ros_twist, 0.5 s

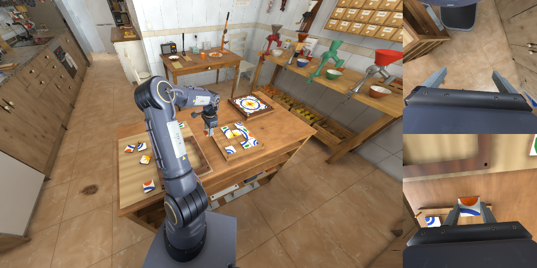R 55 -638 91, 1 0 -100, 57 -82 0, 48. L 406 183 323, 0 0 -100, 0 100 0, 110. Base. Head -79 47. Camera -13 -80 666, 13 -67 -73, -98 -20 0

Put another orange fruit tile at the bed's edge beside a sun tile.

right_twist: {linear: {x: -0.153, y: -0.038, z: -0.064}, angular: {x: 0.00, y: 0.01, z: -0.03}}
right_gripper: {position: 0.039}
left_twist: {linear: {x: -0.002, y: -0.001, z: 0.001}, angular: {x: 0.00, y: 0.00, z: 0.00}}
left_gripper: {position: 0.110}
cmd_vel: {linear: {x: 0.000, y: 0.000}, angular: {z: 0.000}}
head: {pan: 0.00, tilt: 0.00}
